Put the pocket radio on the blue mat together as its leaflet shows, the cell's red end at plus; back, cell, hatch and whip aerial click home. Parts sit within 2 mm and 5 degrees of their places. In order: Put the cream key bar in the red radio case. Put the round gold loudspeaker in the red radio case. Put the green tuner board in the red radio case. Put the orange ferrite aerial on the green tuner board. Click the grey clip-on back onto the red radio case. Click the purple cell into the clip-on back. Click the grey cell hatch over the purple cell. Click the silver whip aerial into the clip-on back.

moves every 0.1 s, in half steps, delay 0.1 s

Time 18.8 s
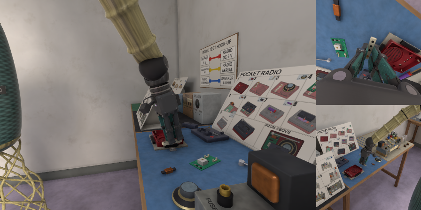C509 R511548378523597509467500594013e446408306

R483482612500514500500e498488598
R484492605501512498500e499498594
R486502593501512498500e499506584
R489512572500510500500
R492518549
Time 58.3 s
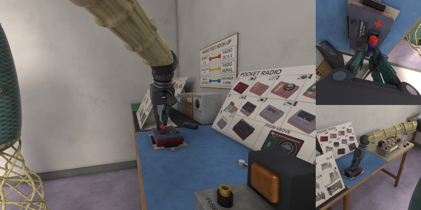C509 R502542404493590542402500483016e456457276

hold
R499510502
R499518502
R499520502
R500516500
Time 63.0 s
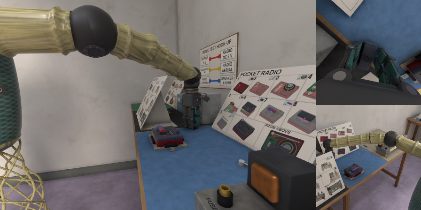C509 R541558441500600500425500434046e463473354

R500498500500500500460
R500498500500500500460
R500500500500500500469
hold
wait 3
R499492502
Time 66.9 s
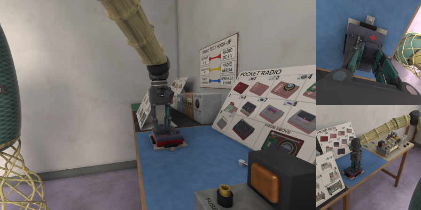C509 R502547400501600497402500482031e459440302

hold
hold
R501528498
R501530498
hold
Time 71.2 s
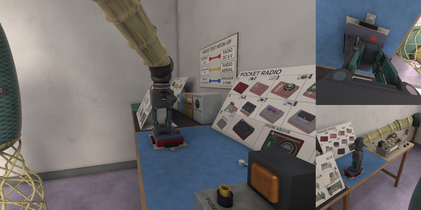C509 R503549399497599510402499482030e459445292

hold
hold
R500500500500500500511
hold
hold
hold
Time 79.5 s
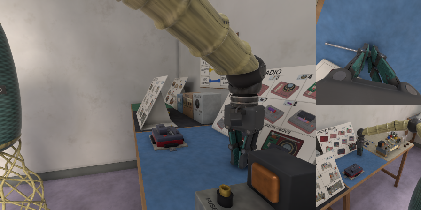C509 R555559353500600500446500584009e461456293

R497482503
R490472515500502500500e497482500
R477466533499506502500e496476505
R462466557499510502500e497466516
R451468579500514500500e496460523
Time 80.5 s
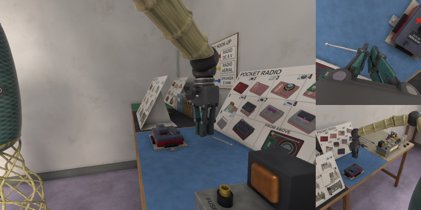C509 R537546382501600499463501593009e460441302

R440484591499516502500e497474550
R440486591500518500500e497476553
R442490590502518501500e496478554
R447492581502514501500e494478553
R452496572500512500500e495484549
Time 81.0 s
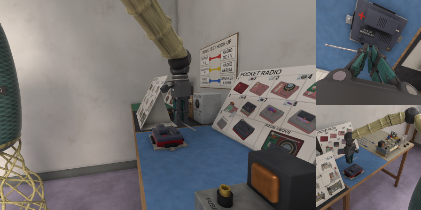C509 R520542407500600499479500598009e459434317

R463500555500510500500
R476504537502508501500
R489510517
R496512505
R500510500
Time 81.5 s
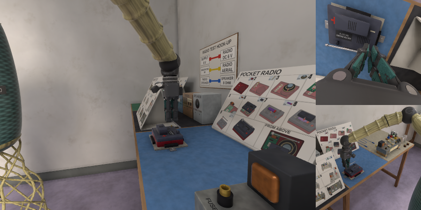C509 R513544418499600500486500599009e458431327

hold
hold
hold
hold
R499510502496502499500
R499516502496506499500
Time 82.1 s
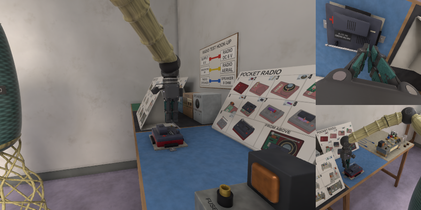C509 R513545418499600499486500599009e459432327

R500516500
R501514498498502499500
R500514497e504512501
R499514502
R500514500
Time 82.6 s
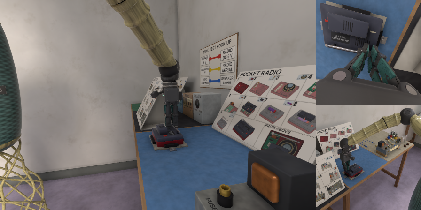C509 R513549418500600497489503599009e459434329

R500518500
R500520500
hold
hold
R500510500
R500502500500498500510
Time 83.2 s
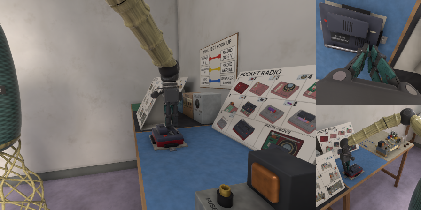C509 R513549418500600497489503599009e459434329

R500502500500498500509
hold
R499502502
hold
R500498500500498500500
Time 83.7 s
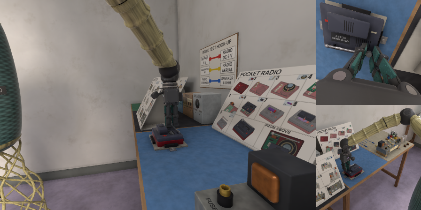C509 R513549418500600497488503599018e459434329

R500498500500494500500
hold
hold
R500484500
R500464500500500500508
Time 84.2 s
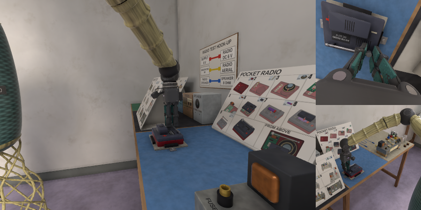C509 R513549418500600497486503599018e459434329

R497448500e492476488
R493438499500500500535
R490434497
R484432497499500502540
R481438497499500502527e485466484
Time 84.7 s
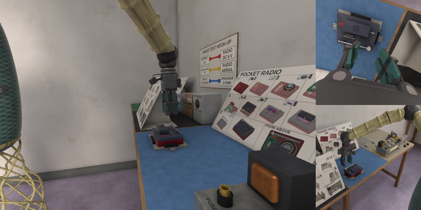C509 R512533417501600497486503599057e456425326

R480448496500500500540e487472481
R477454493502500501527
R475454495502500501520
R476464498
R481474497
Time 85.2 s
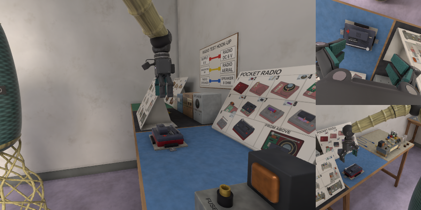C509 R505519416500600498486502599112e451416322

R491488498499500502500
R498496499
R499500502
hold
hold
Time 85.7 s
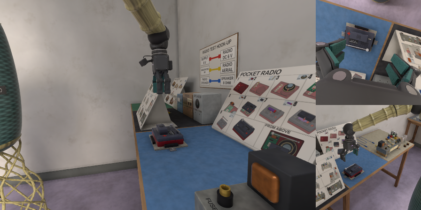C509 R504517416500600497486503599112e450413321

hold
hold
hold
hold
hold
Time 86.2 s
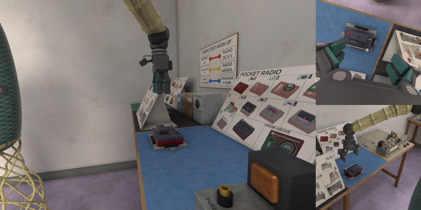C509 R504517416500600497486503599112e450413321

hold
hold
hold
hold
hold
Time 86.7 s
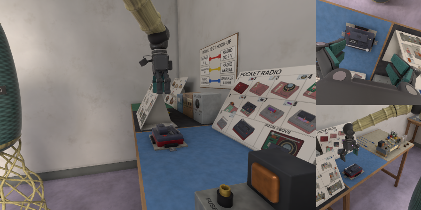C509 R504517416500600497486503599112e450413321

done
